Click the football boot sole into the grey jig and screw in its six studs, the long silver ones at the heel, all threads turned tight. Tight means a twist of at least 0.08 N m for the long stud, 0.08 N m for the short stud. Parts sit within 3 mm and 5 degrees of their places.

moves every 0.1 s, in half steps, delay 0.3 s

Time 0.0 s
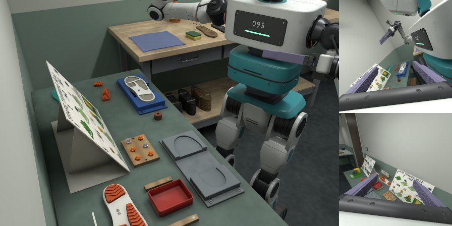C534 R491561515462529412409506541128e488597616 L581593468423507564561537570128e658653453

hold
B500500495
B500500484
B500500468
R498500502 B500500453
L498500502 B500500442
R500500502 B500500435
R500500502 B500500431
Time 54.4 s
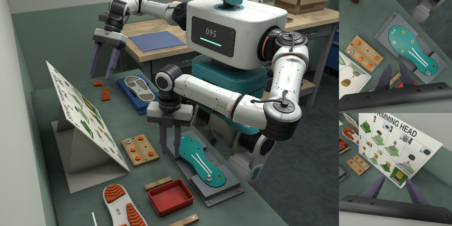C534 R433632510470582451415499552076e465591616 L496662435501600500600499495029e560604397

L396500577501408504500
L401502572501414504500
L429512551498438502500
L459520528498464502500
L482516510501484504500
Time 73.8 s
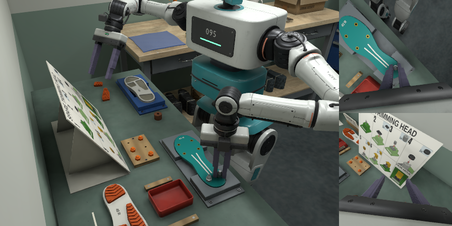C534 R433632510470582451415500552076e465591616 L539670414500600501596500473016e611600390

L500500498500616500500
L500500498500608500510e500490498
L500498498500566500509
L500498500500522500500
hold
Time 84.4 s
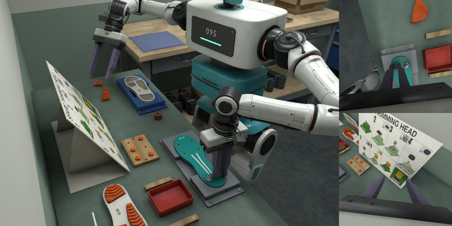C534 R433632510470582451415500552076e465590616 L539670414500600500406500465016e611604391

L500500500500616500500
L502500500500616500500
L502500500500618500500e502488498
L502500500500618500500
L502500500500616500500
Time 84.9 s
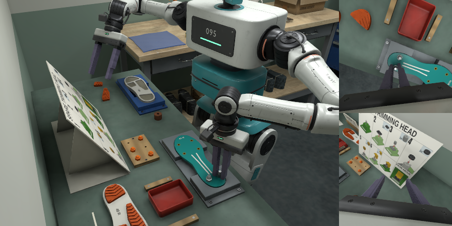C534 R433632510470582451415500552076e465590616 L539670414500600500431500573016e610603391

L502500500500616500500
L502500500500616500500
L502500500500616500500
L502500500500618500500
L502500500500618500500
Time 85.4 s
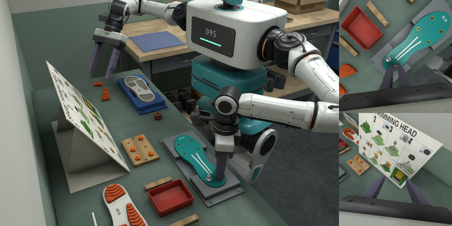C534 R433632510470582451415500552076e465591616 L539670414500600500524500597016e610601391

L502498500500616500500e500492500
L502498498500616500500
L502498498500618500500
L502498498500616500500
L500498498500616500500
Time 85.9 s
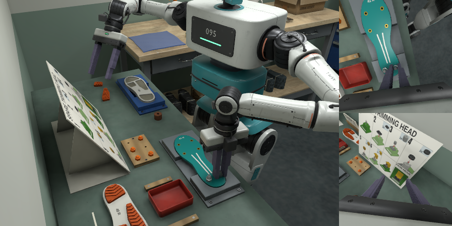C534 R432632510470582451415500552076e465590616 L539670414500600500599500512016e611600390

L500498498500616500500e500494498
L500498498500618500500
L500498498498610500500
L500498500498568500500
L502498500500526500500
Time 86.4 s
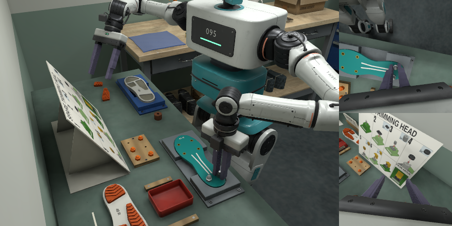C534 R433632510470582451415500552076e465591616 L539670414500600501555501416016e611599390

hold
hold
L502498500500502500510
L502498500500502500508
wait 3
L500500500
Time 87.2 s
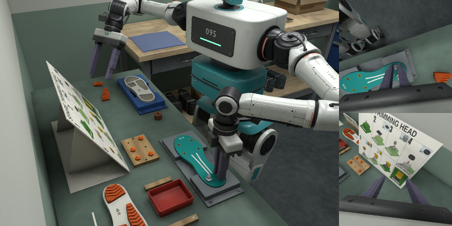C534 R433632510470582451415500552076e465591616 L539670414500600500528500404016e611599390

L498498500500498500500
L498482500500486500500
L495466503500468500505
L471464517500440500500e461492492
L442470532500416498500e425498486
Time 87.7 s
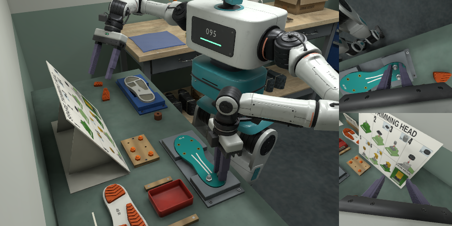C534 R433632510470582451415500552076e465591616 L539669414500600500529500404024e611599390

L418484545502400498500
L405494552500392500500
L400498555500390500500
L398500556500388502500
L397500554498388502500
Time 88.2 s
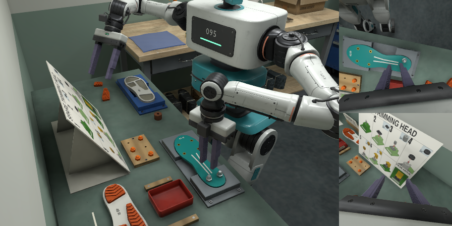C534 R433632510470582451415500552076e465591616 L525662422501600500585500447029e589600389

L399500554498390502500
L400500555500390502500
L403502553500394502500
L430512536500424502500
L463520519499458504500
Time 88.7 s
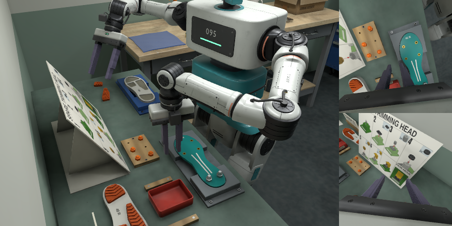C534 R433632510470582451415499552076e465591616 L497662437501600500589499546029e557604398

L487516505499482504500
L496506501500496502500
hold
hold
L500516500
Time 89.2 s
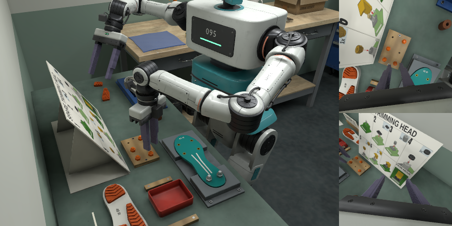C534 R433632510470582451415500552076e465591616 L485664443500600500556500583029e548606405

L498530500
L500534500
L500530500
L500524498
L500518500500500500470
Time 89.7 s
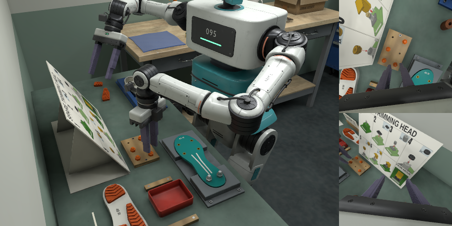C534 R433632510470582451415500552076e465591616 L484669444500600500556500583029e548608405

hold
L500502500
hold
hold
hold
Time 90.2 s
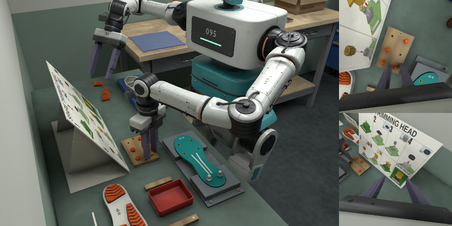C534 R433632510470582451415500552076e465591616 L484674444500600500556500583016e549610405

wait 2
L500482500500492500500
L500462500500484500500
L502446500500476500500
L508442500500466500500
L522456497500438500500
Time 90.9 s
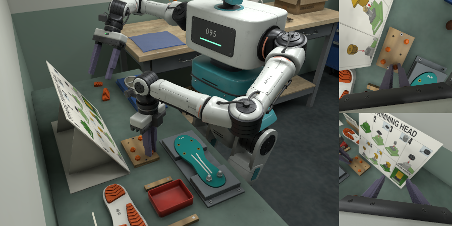C534 R433632510470582451415500552076e465591616 L484670444500600500551500586016e549608405

L538474496500412500500
L552490492500398500500e535484474
L556498493500392498500e540482470
L558500493502388498500
L560500493502388498500
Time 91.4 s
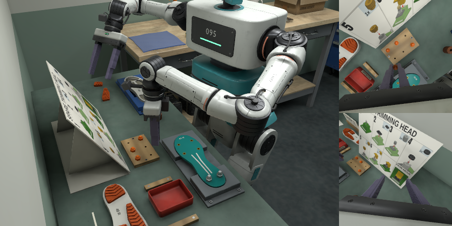C534 R433632510470582451415500552076e465590616 L492660443499600499489501599016e554604401

L560500493500390500500
L556500493500392500500e547498479
L548500493502408498500e539482481
L536500496502428498500e526484488
L520502498500460498500e513498495
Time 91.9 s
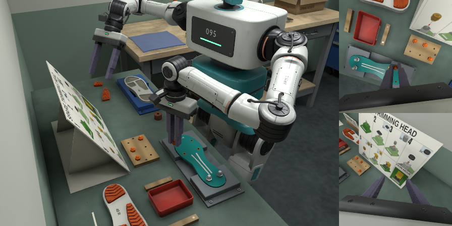C534 R433632510470582451415500552076e465591616 L508660441499600499408499540016e566605394

L506500499500486498500
hold
L500500500
L500504500
L500528500
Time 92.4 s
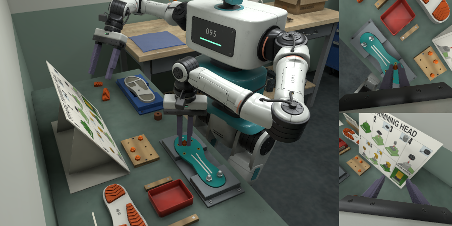C534 R433632510470582451415500552076e465591616 L513660440501600500400501507016e570603393

L500548500
L500542500500500502500
L500524500
L500514502
L500512500
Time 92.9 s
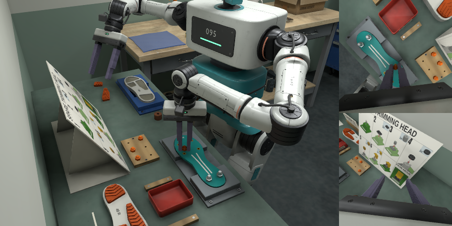C534 R433632510470582451415500552076e465591616 L513667440500600500400500507016e571607393

L500508500
hold
hold
L500506500500548500500
L500506500500594500500
L500506500500612500500
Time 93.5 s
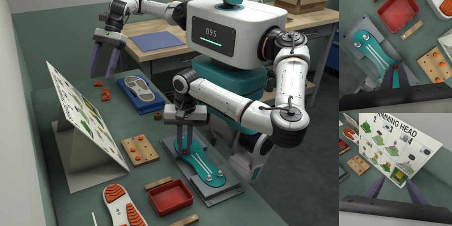C534 R433632510470582451415500552076e465591616 L513669440500600500400500507016e571608393

L500506500500614500500
L500506500500614500500
L502506500500614500500
L502504500500614500500e500486498
L502504500500612500500
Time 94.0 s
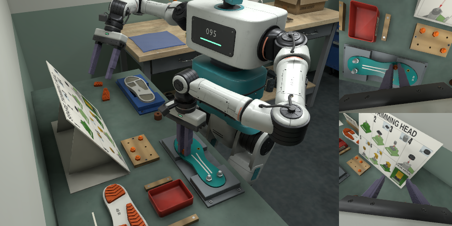C534 R433632510470582451415500552076e465591616 L513669440500600500442500581016e571605393

L502504500500612500500
L502504500500614498500
L502504500500614498500
L502504500500614500500
L502504498500614500500e500484498
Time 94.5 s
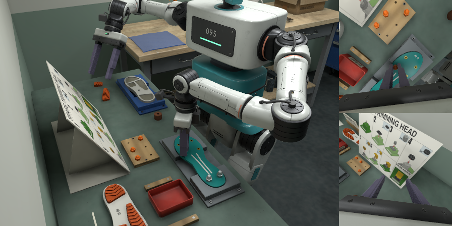C534 R433632510470582451415500552076e465591616 L513669440499600500542500591016e571602392

L502504498500614500500
L502504498500614500500
L500504498498614500500
L500504498498612500500
L500504498498612500500
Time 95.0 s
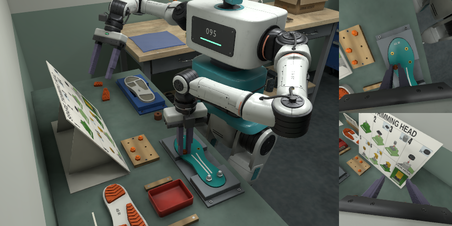C534 R433632510470582451415500552076e465590616 L513669440499600501600500507016e571599392

L500504498498614500500
L500504498500614500500
L500504498500614500500
L500504498498614500500
L500504498498614500500e494488501
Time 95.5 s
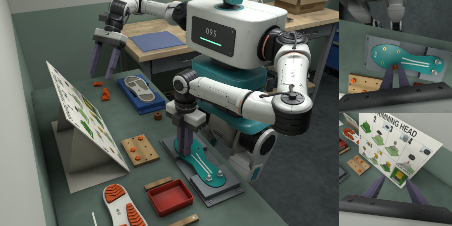C534 R433632510470582451415500552076e465590616 L513669440500600500554501416016e571597392

L500504498500606500510
L500504500500566500509
L500504500498524500500
hold
hold
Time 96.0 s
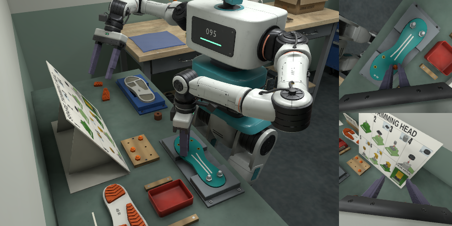C534 R433632510470582451415500552076e465591616 L513669440500600501459501409016e570595392

hold
hold
hold
L500500500500452500500
L500500500500404500500
L500500500500386500500
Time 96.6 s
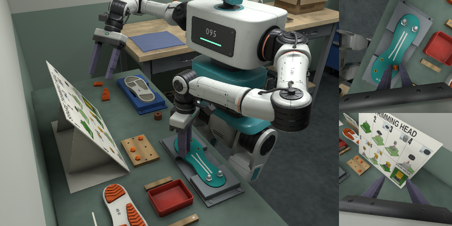C534 R433632510470582451415500552076e465591616 L513670440500600500455500411025e570595392

L498500498500384500500e500502500
L500500498500384500500
L500500500500384500500
L500500500500386500500
L500500500500386500500
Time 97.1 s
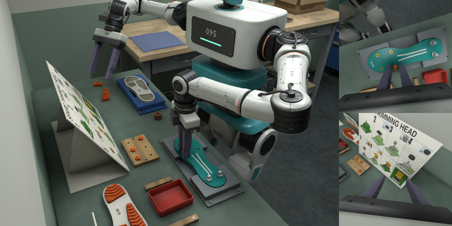C534 R433632510470582451415500552076e465591616 L513670440500600500552500415025e570597392

L500500500500384500500
L500500500500384500500
L500500500500386502500
L500500500500386502500e506504499
L500500500500384500500
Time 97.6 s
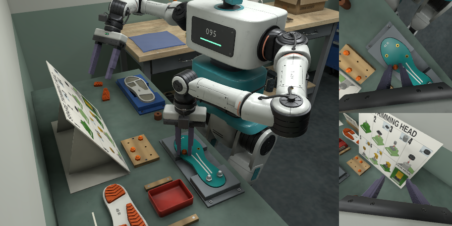C534 R433632510470582451415500552076e465591616 L513670440500600500600500507025e570600392

L500500502500384500500
L500502502500386500500
L500500500500386500500
L500500500500384500500
L500500500500384500500
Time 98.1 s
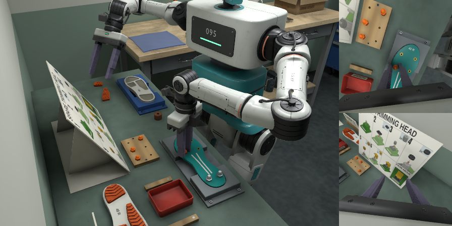C534 R433632510470582451415500552076e465590616 L513670440500600500541500591025e571602392

L500500500500384500500e502504500
L500500500500386500500
L500500500500386500500
L500500500500384500500
L500500500500384500500
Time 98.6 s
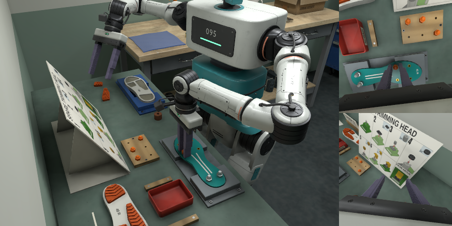C534 R433632510470582451415500552076e465591616 L513670440500600500437500578025e571605393

L500502500500394498475
L500500500500434500500
L500500500500476500500
hold
hold
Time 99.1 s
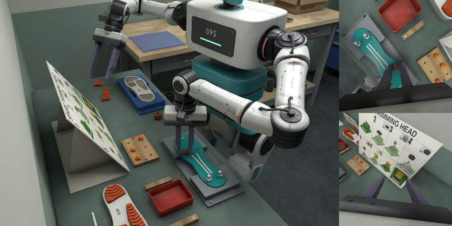C534 R433632510470582451415500552076e465591616 L513670440500600500400500496021e572609393

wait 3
L500500500500548500500
L500500500500596500500
L500500500500614500500
L500500500500616500500e497480497
L500500500500616500500
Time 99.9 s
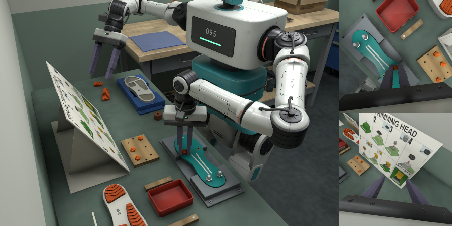C534 R433632510470582451415500552076e465591616 L513670440500600500404500529016e572608393

L500500500500614500500
L500500500500614500500
L500500500500616500500
L500500500500616500500
L500500500500616500500
